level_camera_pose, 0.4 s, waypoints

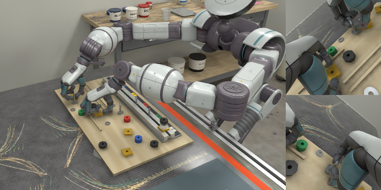R -320 770 1243, -3 100 -2, -78 -4 -62, 0, tips 24 43 133, 27 73 135, 9 54 93. L -197 791 1141, -6 100 -1, 97 6 23, 25, tips 24 -26 134, 25 -90 134, 9 -55 93. Base. Camera 806, 0 52 86, 100 -1 0
R420692561497600498422496438000t500500500i500500500m500500500 L451698535494600499597506523025t500500500i500500500m500500500 B500500500

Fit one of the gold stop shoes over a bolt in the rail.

R420693561497600497422496438000t500501500i499498500m500500499 L451700535494600499597506523026i500499501
